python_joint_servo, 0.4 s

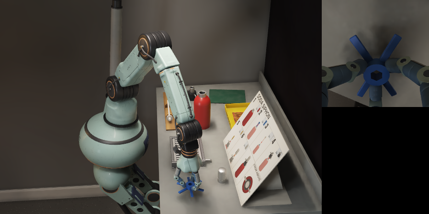R joints 58 33 104 10 40 -68, 246 -423 57, 0 0 -100, 100 4 0, 29, tips 0 -20 146, 20 12 147, -20 12 146. Torso joints 278. Base. Camera 169 -1586 1124, -1 85 -52, 100 -1 -5
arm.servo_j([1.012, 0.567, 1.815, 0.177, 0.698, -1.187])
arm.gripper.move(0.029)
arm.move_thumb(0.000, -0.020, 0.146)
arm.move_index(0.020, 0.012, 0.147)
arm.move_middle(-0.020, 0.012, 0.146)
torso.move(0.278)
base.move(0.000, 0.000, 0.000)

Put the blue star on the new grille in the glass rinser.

arm.servo_j([1.012, 0.544, 1.821, 0.173, 0.716, -1.183])
arm.gripper.move(0.014)
arm.move_thumb(0.000, -0.005, 0.139)
arm.move_index(0.000, -0.001, 0.136)
arm.move_middle(-0.002, 0.001, 0.137)
